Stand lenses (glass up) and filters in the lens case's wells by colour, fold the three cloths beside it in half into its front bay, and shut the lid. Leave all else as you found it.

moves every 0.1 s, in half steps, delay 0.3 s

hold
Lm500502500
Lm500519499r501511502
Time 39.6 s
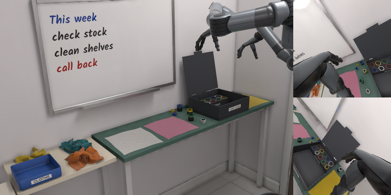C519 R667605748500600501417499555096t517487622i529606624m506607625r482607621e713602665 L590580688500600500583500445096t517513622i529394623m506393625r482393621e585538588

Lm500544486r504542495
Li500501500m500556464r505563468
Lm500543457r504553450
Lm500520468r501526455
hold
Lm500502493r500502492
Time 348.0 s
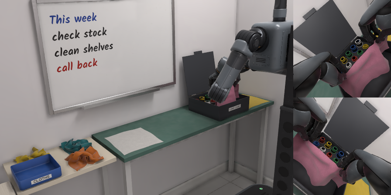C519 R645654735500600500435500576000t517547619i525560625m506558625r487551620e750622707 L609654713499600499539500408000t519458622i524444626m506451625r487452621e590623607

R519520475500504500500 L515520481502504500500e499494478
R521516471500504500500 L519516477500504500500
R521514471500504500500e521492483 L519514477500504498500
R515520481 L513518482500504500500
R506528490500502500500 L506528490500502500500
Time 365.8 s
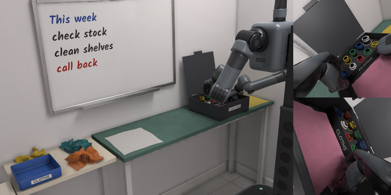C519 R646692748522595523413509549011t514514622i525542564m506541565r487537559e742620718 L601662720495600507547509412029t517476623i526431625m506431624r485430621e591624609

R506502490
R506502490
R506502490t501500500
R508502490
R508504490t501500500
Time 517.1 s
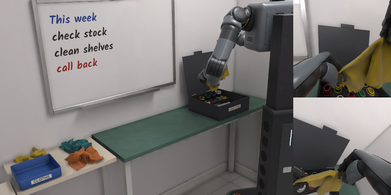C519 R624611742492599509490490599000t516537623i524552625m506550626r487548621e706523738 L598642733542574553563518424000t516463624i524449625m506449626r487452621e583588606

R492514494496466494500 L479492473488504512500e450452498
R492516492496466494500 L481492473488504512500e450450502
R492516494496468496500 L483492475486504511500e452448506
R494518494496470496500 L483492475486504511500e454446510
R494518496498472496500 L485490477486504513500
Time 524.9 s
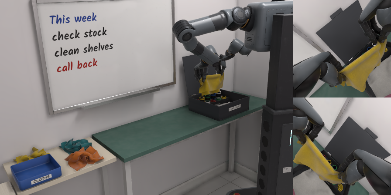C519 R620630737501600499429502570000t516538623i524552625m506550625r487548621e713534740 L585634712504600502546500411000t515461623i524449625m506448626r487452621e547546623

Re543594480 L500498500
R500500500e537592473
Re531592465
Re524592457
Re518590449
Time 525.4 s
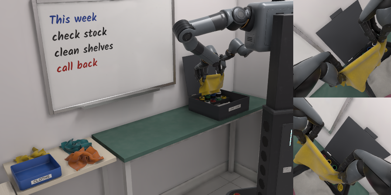C519 R620630737501600499429502570000t516538623i524552625m506550625r487548621e724558736 L586634712504600502546500411000t515461623i524449625m506448626r487452621e547546623

R500500500e510588440
Re504586434
R500500500e497580428
Re491576424
R500498500e483568419
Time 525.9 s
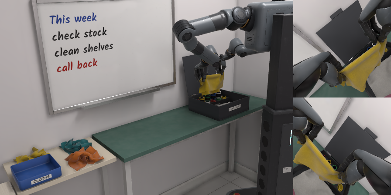C519 R620630737501600499428502570000t516538623i524552625m506550625r487548621e728582721 L586634712504600502546500411000t515461623i524449625m506448626r487452621e547546623

Re475562415
Re469552411
Re463544409
R500500500e457536408
R502502500e461524425
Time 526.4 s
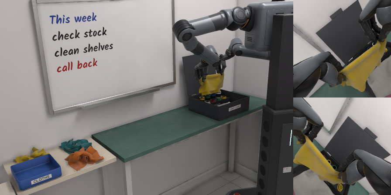C519 R620630737501600499428502570000t516538623i524552625m506550625r487548621e723600699 L586634712504600502546500411000t515461623i524449625m506448626r487452621e547546623

Re479510461
hold
hold
R500500502500502500500
hold
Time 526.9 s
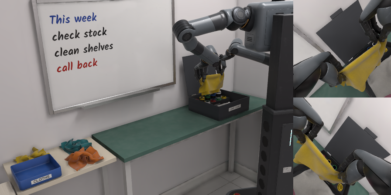C519 R620630737501600499428501570000t516538623i524552625m506550625r487548621e716605684 L585634712504600502546500411000t515461623i524449625m506448626r487452621e547546623

hold
hold
hold
hold
hold
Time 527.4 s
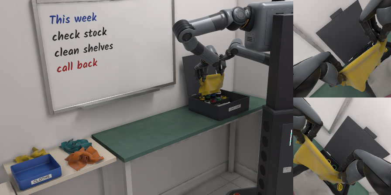C519 R620630737501600499429501570000t516538623i524552625m506550625r487548621e715605684 L585634712504600502546500411000t515461623i524449625m506448626r487452621e547546623

hold
hold
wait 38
R506500500e510500506 L504500500498502502500
R512502498e520500511 L510502500498502504500
R516504499500498500500e526500513 L518504501498502506500
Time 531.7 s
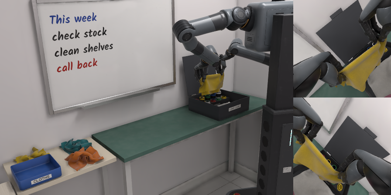C519 R620630737501600499429501570000t516538623i524552625m506550625r487548621e715605684 L586634712504600502546500411000t515461623i524449625m506448626r487452621e547546623

R520502499e530498513 L524504499498504506500
R528504499500498500500e539496517 L528504497496506508500
R532506499e547494522 L532506497496506512500
R534508499500498500500e549492522 L536506499496506512500
R534506499e544494512 L536506499496506512500
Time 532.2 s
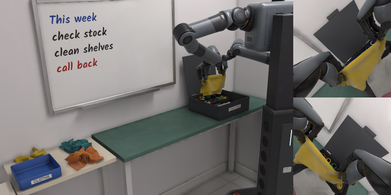C519 R624630737501600499428501570000t516538623i524552625m506550625r487548621e723605688 L589634712500600500544500410000t515461623i524449625m506448626r487452621e548553624

R534506499500498500500 L536506499494506512500
R534506497 L534506499494506510500
R534506497500498500500 L534506497496506510500
R534506497 L534506497496506512500
R532506499498498500500 L534506497496506512500
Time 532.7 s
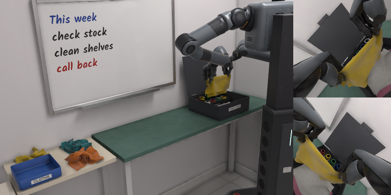C519 R634632737501600499427501568000t516538623i524552625m506550625r487548621e734604690 L599636711487599495538500408000t515461623i524449625m506448626r487452621e552567628

R532508499498498500500 L534506499496506512500
R528506499500498500500 L530508499496504510500
R524504499 L524506499496504508500
R518504499 L518504499496504506500
R512502498 L514502501
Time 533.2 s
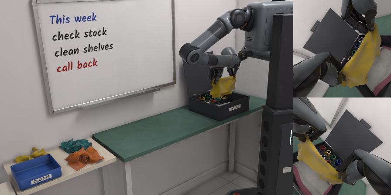C519 R642634736500600499426501567000t516538623i524552625m506550625r487548621e742603687 L607638710477597492534500406000t515461623i524449625m506448626r487452621e558579633

R506502500
hold
R500500500 L500500500500500502500
hold
hold
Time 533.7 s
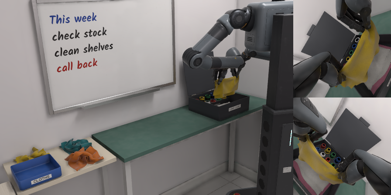C519 R646635736500600499426501567000t516538623i524552625m506550625r487548621e744603685 L611639710474596491532500405000t515461623i524449625m506448626r487452621e561583635

hold
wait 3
R502506500 L500504500
R504512500500498500500 L502512500e498498506
R506518500 L504518500e500502506
R508522498 L506522500498500498500
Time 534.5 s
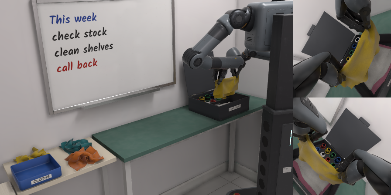C519 R646635736500600499426501567000t516538623i524552625m506550625r487548621e745603685 L610639710473596491532500405000t515461623i524449625m506448626r487452621e561583635

R510528496 L506528498
R512532494500498502500 L508532494
R512532488 L510534490498500500500
R515530483500500500500 L512532486
R517528479 L515528481496500498500
